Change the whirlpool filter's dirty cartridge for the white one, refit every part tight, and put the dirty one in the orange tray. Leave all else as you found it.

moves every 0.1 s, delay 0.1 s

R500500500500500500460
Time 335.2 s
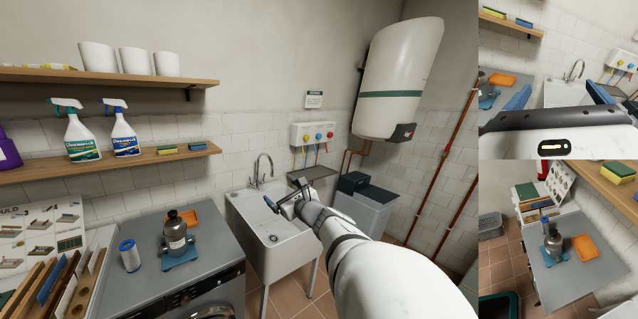C520 R535574376474515595588462530110e513530242

R493500502500498498460
R483500504499494495460
R473501506499491492461
R467501507499489490500
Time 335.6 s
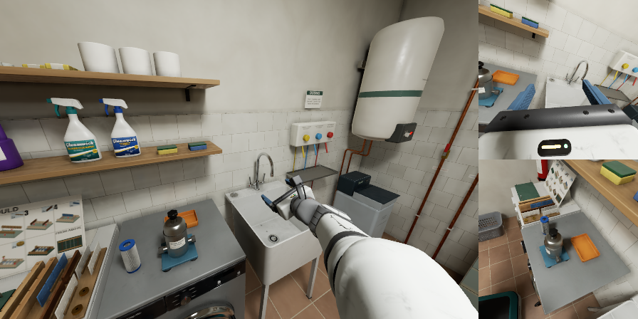C520 R530574377469517594584458535091e514530242

R464501508499488488500
R462501509499487488500
R460502509499486488500
R460502508498486487500
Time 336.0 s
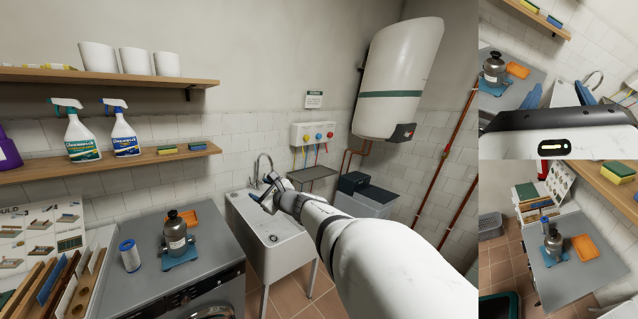C519 R513575381456525586567445550066e519529244

R460502508498486487500
R461502508499486488500
R461502508499486488500
R461501508498486488500
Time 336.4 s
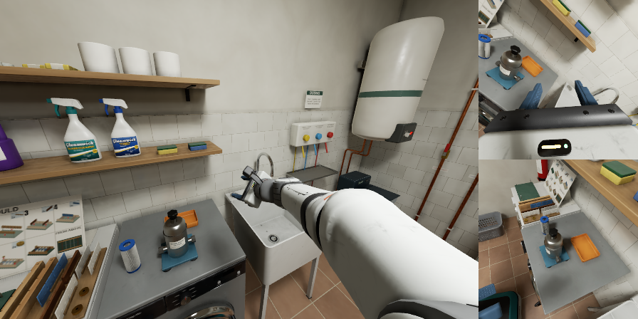C520 R494576385444538574540435564066e525527253

R462501508498486488500
R462502508499486488500
R462503508499486487500
R462502508499486487500
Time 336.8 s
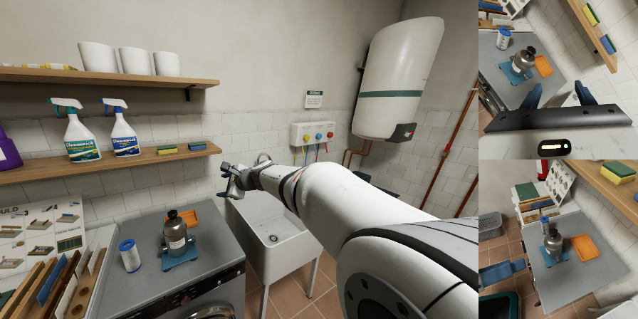C520 R479576389439550562517432571066e526526261

R462502508499486488500
R463502508498486488500
R463502507498487488500
R463502508499487488500
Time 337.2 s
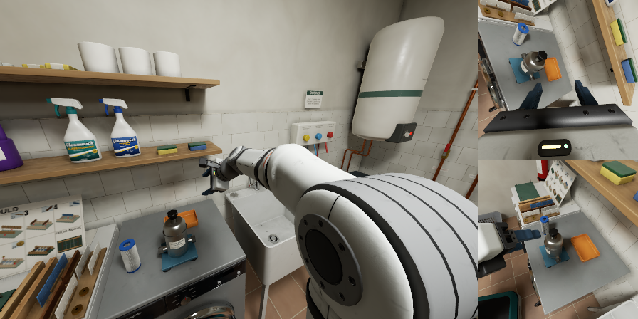C520 R460578393439565546485434573066e523526278

R464502508499486488500
R464502508499486488500
R465503507499486488500
R466504507498486488500
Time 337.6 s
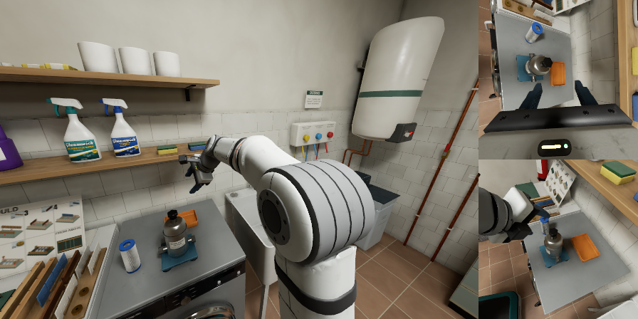C520 R446579396444575534461440569066e517528289

R469506507498487488500
R471509507499487488500
R473510505499486488500
R475512505499486488500
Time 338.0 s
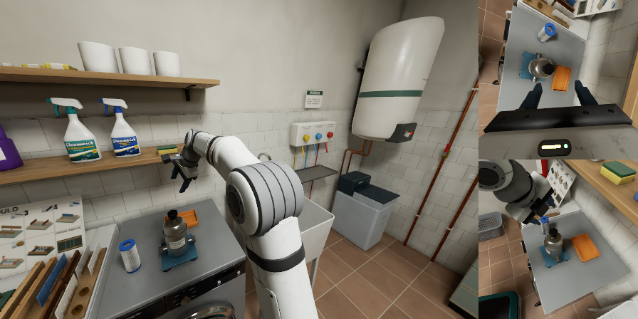C520 R433582399453586521437451560066e507534304

R477515505499487488500
R480517505499487488500
R483519504499486488500
R485522503498486487500
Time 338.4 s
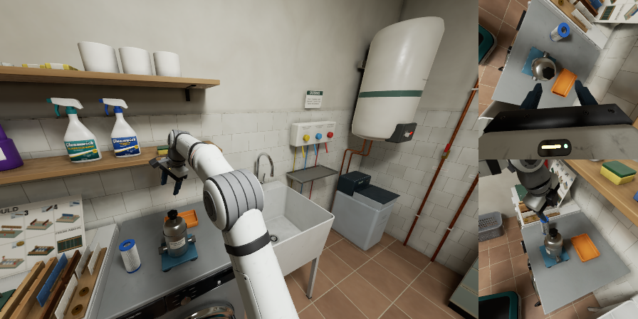C520 R423590402469595510416468543066e492546319

R487524503498487487500
R489526503499487488500
R493528501499486488500
R496530501499487488500
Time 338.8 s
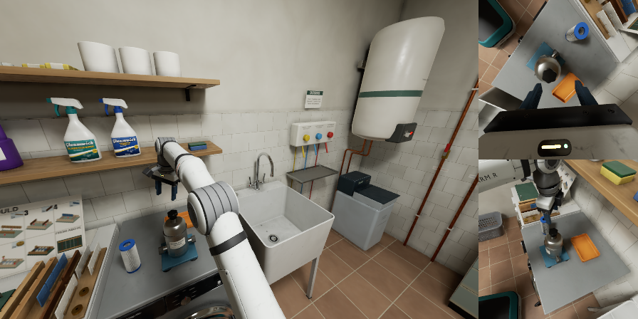C520 R418600403485599503405484528066e483555326

R497527501499489490500
R500521500499492493500
R501513499500495495500
R501507499500497497500
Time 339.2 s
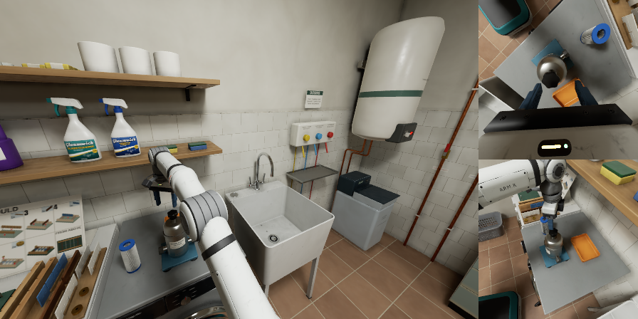C520 R418610403498600500401498513066e476564330

R500504500
hold
R500500500500500500500
hold
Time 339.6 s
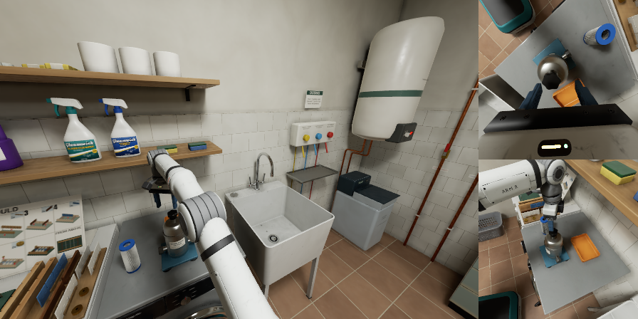C520 R418612403500600500401500511066e475565331

hold
hold
R503503500500503500500
R505506500500507500500
R507509500500511500500
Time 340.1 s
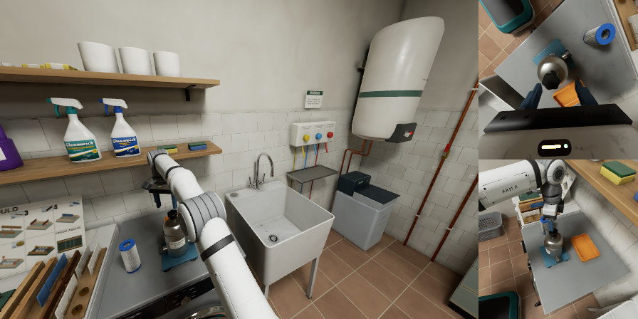C520 R418612403500600500401500513066e476565331

R508512500500512500500
R507517501500511500500
R506519501500509500500
R503516500
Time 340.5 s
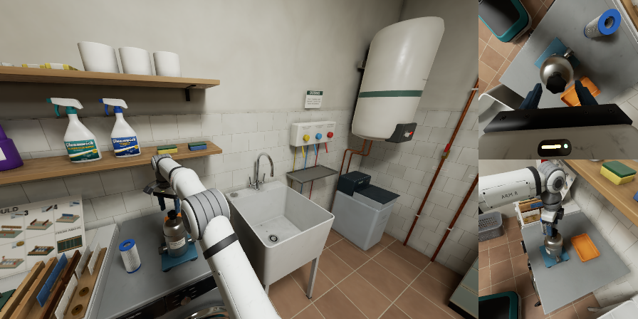C520 R421618403500600500404500529066e478562330

R501512499
R500508500
R500504500
hold
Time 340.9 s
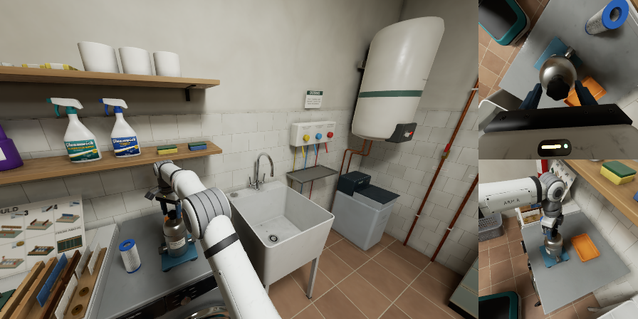C520 R422624403500600500406500533066e478561329

R500500500
R500500500500500500460
R500500500500500500460
R500500500500500500460
R500499500500500500460
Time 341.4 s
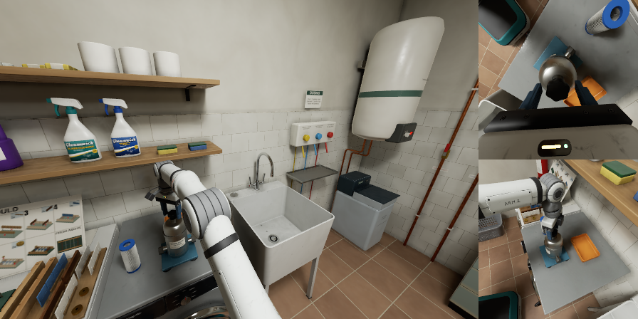C520 R422624403500600500406500533065e478561329

R500499500500500500460
R500500500500500500460
R499500500500500500490
R499500500500500500490
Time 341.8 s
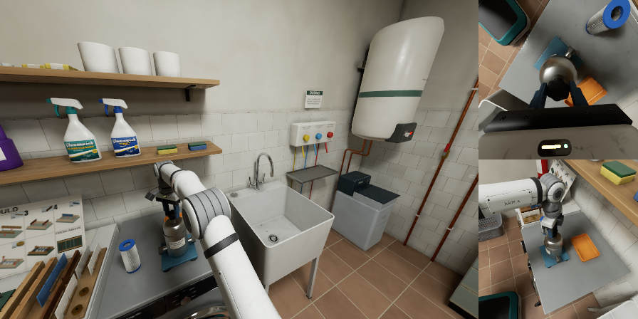C520 R422624403500600500406500533043e478561330

R499500500500497500490
R499500500500479500500
R499500500500459500500
R499500500500450500500
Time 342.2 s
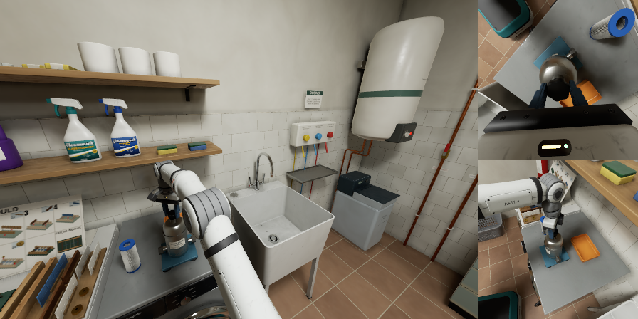C520 R422624403500600500400500503043e478561330

R499499500500448500500
R498499500500448500500
R498499500500448500500
R498499500500448500500
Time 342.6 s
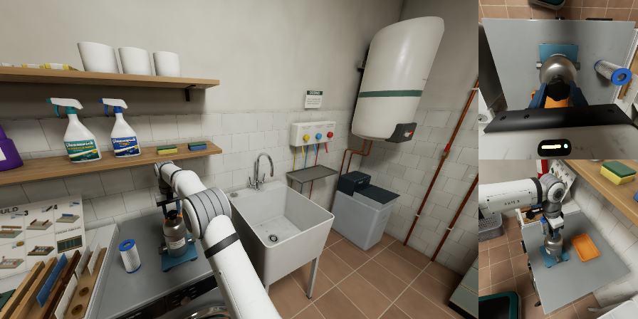C520 R422624403500600500427500432043e478561330

R497499500500449500500
R497499499500449500500
R497499499500448500500
R497499499500448500500
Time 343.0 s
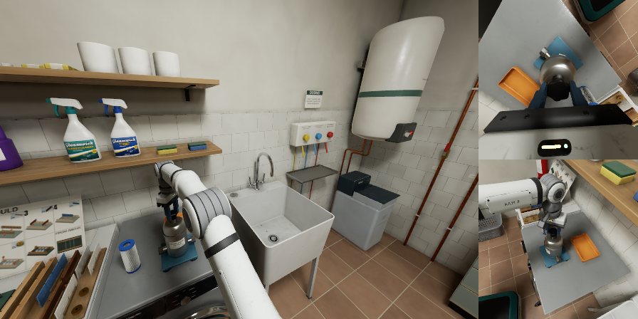C520 R422624404500600500485500401043e478561329

R497499498500448500500
R497499498500448500500
R497499498500448500500
R497499497500448500500
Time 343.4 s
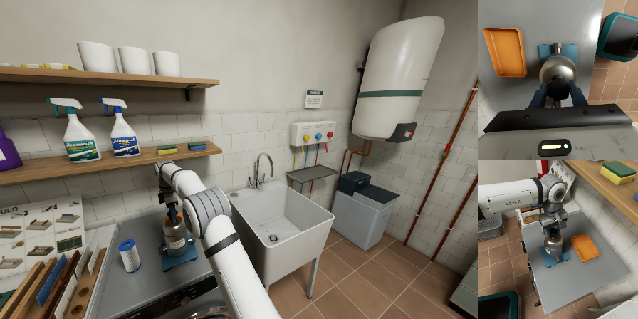C520 R422624404500600500566500425043e478561330

R497499497500448500500
R497499497500448500500
R498499497500448500500
R498499496500448500500
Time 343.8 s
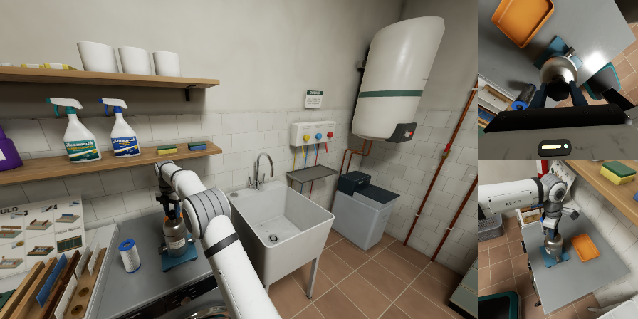C520 R422624404500600500599500483043e478562330

R498499496500452500500
R499499496500470500500
R499499496500489500500
R499499497500497500500
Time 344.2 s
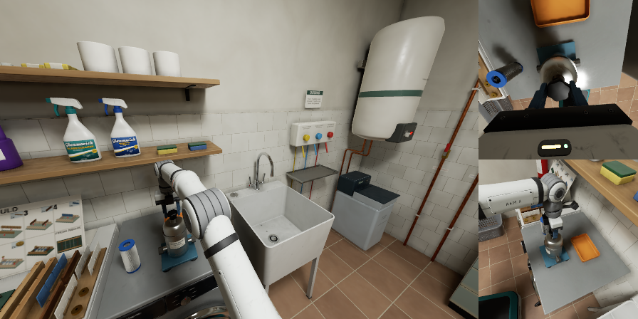C520 R422624404500600500593500538043e478562330

hold
hold
R500499499
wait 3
R500499499500500500510
hold
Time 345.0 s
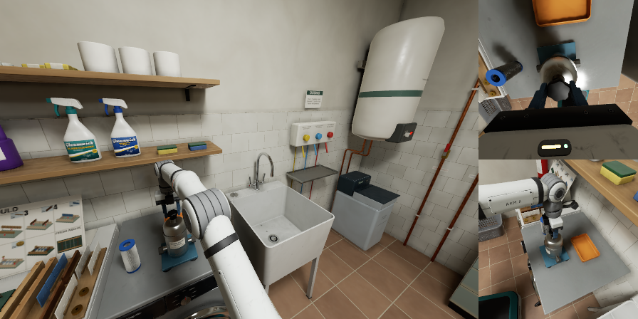C520 R422624404500600500592500538043e478562330

hold
hold
R500500500500502500500
R500500499500518500500
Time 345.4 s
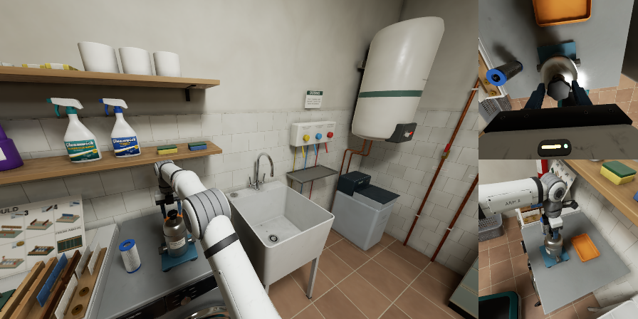C520 R422624404500600500592500538053e478562330

R500500498500540500500
R500500498500551500500
R500500499500554500500
R500500500500554500500
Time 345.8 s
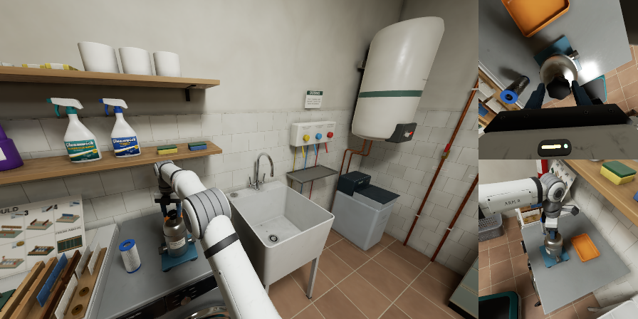C520 R422624403500600500598500479053e478561330

R500499500500554500500
R500499500500554500500
R500500500500554500500
R500500500500554500500
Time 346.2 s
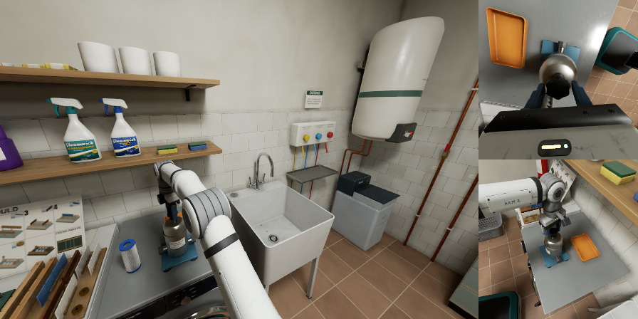C520 R422624403500600500560500420053e478561330

R500500500500554500500
R500500499500554500500
R500500499500555500500
R500499500500555500500
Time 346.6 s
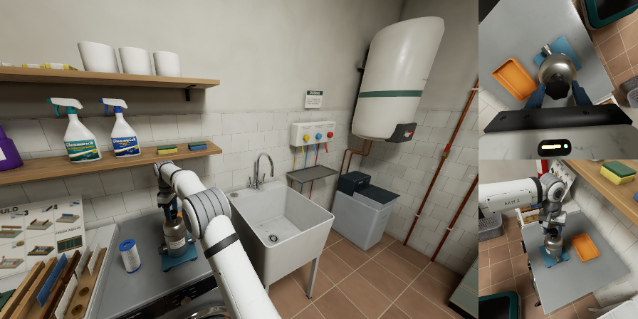C520 R422624403500600500472500404053e478561329

R500500500500554500500
R500500500500554500500
R500500500500554500500
R500500500500554501500
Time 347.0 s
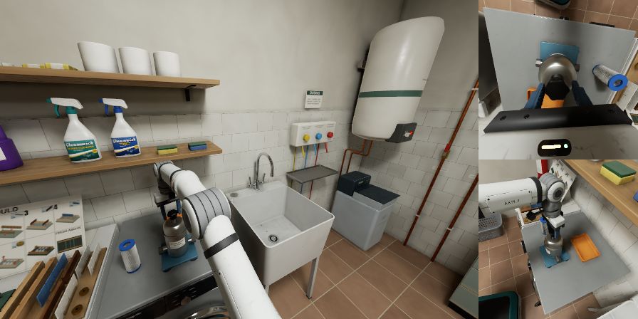C520 R422624403500600500415500447053e478561329

R500500500500554501500
R501499500500554500500
R501499500500554500500
R500500500500554500500
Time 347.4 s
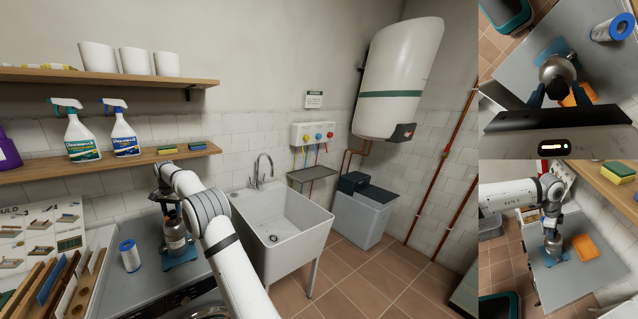C520 R422624403500600500403500525053e478561330

R500500499500554500500
R500500499500554500500
R500499500500554501500
R500499500500554501500
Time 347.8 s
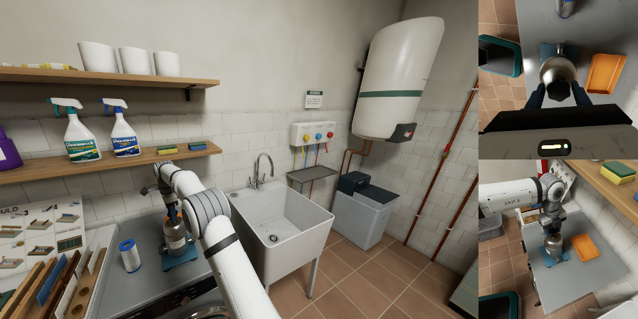C520 R422624403501600500453500588053e478561329

R500500500500554500500
R500500500500554500500
R500500500500553500500
R500499500500536500500
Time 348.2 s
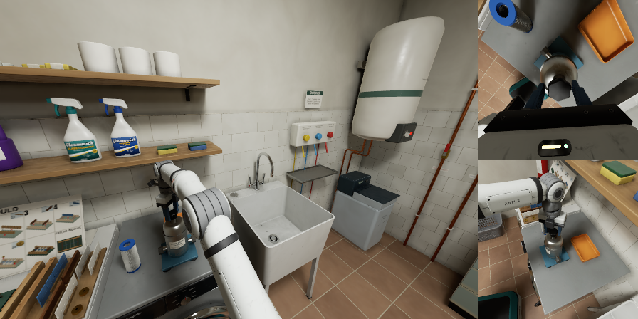C520 R422624403500600500532500595053e478561330

R500500500500514500500
hold
hold
R501501500
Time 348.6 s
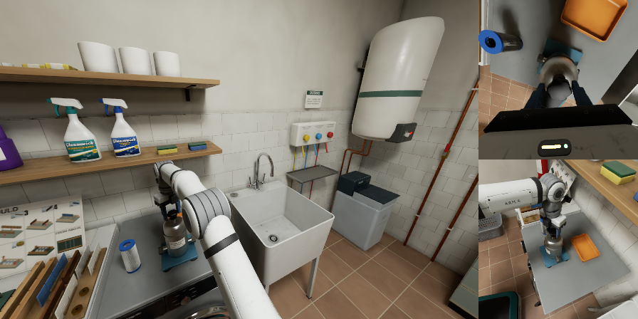C520 R422624403500600500561500579053e478561330

R501503501500500500460
R501502501500500500460
R500501501500500500460
R500500500500500500460
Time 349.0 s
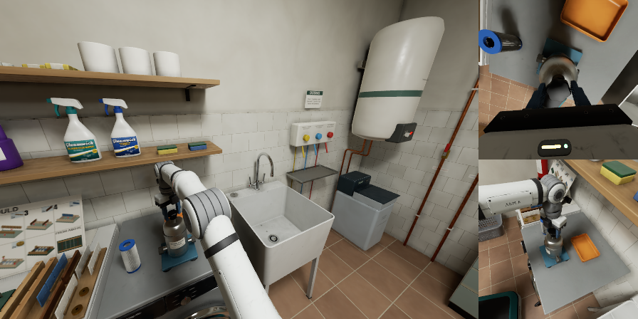C520 R422625404500600500561500579045e478562330

R500500500500500500490
R500500500500500500490
R500500500500496500490
R500500500500477500500
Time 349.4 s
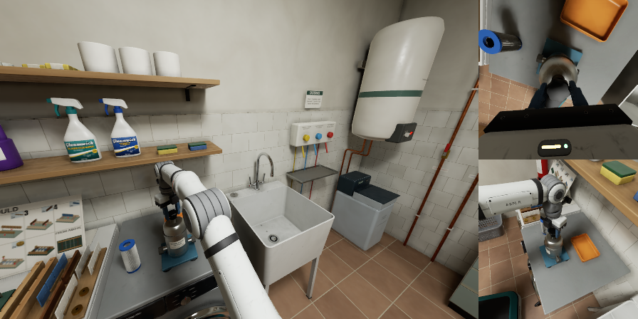C520 R422625404500600500559500581043e478562330

R500500500500457500500
R500500500500448500500
R500500500500446500500
R500500500500445500500
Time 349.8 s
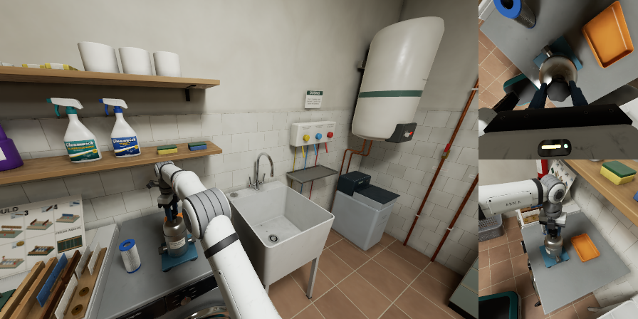C520 R422625404500600500491500600043e478562330

R500500500500446500500
R500500500500446500500
R500500500500446500500
R500500500500446500500
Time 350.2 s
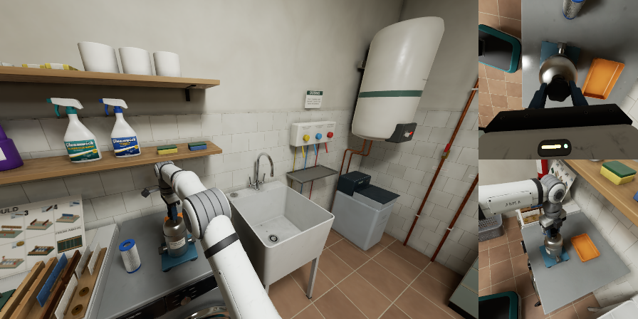C520 R422625404500600500427500569043e478562330

R500500500500446500500
R500500500500446500500
R500500500500445500500
R500499500500445500500
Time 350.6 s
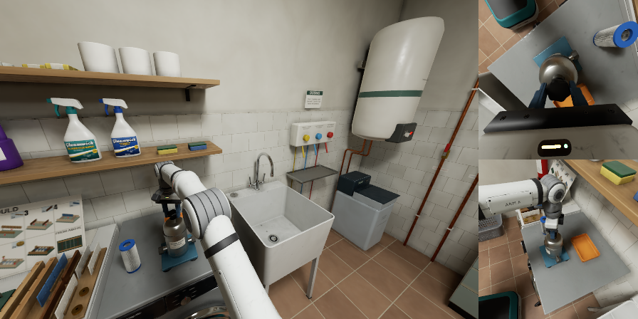C520 R422625404500600500400500494043e478562330

R500499500500446500500
R500499500500446500500
R500499500500446500500
R500499500500446500500
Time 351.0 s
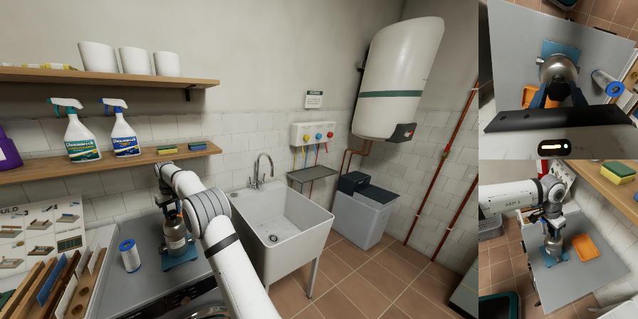C520 R422625404500600500445500416043e478561330

R500499500500446500500
R500499500500446500500
R499499500500446500500
R499499500500445500500
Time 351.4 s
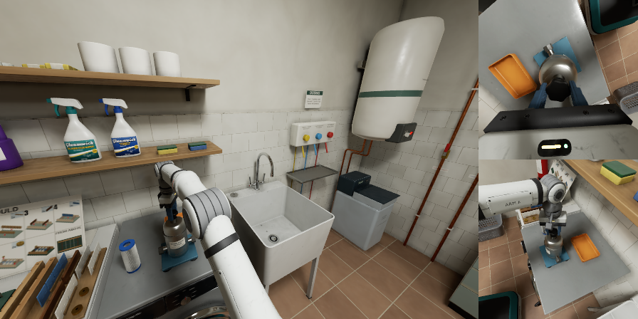C520 R422625404500600500524500403043e478562330

R500499500500445500500
R500499500500446500500
R500499500500446500500
R500499500500446500500
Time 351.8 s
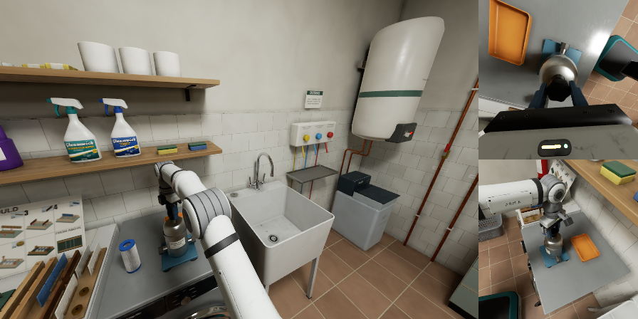C520 R422625404500600500588500452043e478562330

R500499500500446500500
R500499500500446500500
R500499500500449500500
R500499500500468500500
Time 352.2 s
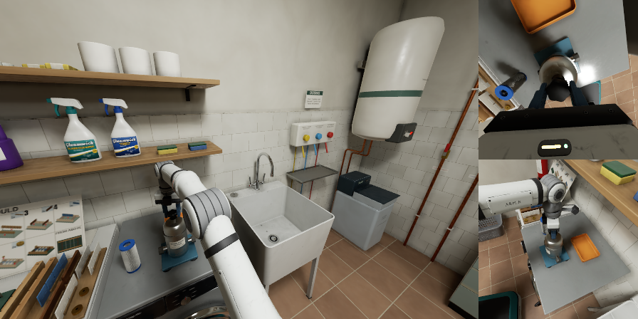C520 R422625404500600500598500520043e478562330

hold
hold
hold
R500499500500500500510
hold
